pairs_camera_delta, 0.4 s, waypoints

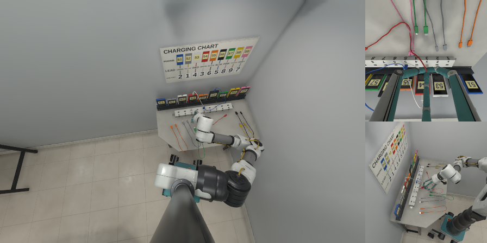R 95 -38 1018, -9 -17 98, -92 -36 -15, 0, tips 0 -4 201, 3 3 200, -4 4 201. Base. Camera 1080, 0 -36 -93

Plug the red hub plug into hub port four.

position x=+5 y=+38 z=+65 rotation rx=+11.1 ry=-0.6 rz=+1.1 grip=+19 thumb thumb_x=+0 thumb_y=+17 thumb_z=-6 index index_x=-18 index_y=-12 index_z=-9 middle middle_x=+20 middle_y=-13 middle_z=-10 | base forward=+0 left=+0 turn_left=+0.0
